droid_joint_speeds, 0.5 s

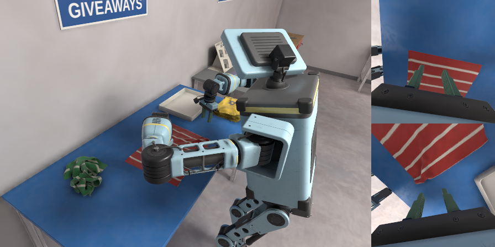R joints 90 49 -80 119 78 -92 2, 412 -209 941, 1 0 -100, 91 -41 1, 44. L joints 103 49 -95 110 84 -82 -28, 445 227 934, -1 -1 -100, 100 0 -1, 44. Torso joints 471. Base. Camera -23 922 1694, 37 -74 -56, -87 -50 8

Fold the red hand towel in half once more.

[0.01, -0.01, 0.00, -0.04, 0.01, 0.00, -0.14, 0.60, 0.00, -0.04, 0.00, -0.06, -0.01, -0.02, -0.02, 0.60, 0.000, 0.000, 0.000, 0.000]
